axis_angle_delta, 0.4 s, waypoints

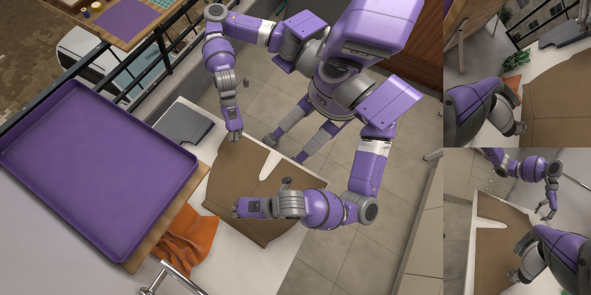R 417 -117 914, 4 -1 -100, 36 93 0, 36, tips 15 21 124, 21 72 125, 4 72 125, -12 73 122. L 580 151 918, 4 5 -100, -72 70 0, 36, tips 15 -21 124, 21 -72 125, 4 -72 125, -12 -73 122. Base. Camera 716 198 1739, -24 -32 -92, -79 62 -1

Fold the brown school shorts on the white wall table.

right position: -2.3 -3.5 -5.8; rotation: -0.01 -0.01 1.00 28.3; gripper: 3.6; thumb: 0.0 0.0 0.0; index: 0.0 0.0 0.0; middle: 0.0 0.0 0.0; ring: 0.0 0.0 0.0
left position: 7.3 -10.2 -6.0; rotation: 0.04 -0.07 -1.00 18.7; gripper: 3.6; thumb: 0.0 0.0 0.0; index: 0.0 0.0 0.0; middle: 0.0 0.0 0.0; ring: 0.0 0.0 0.0
base: 0.0 0.0 0.0
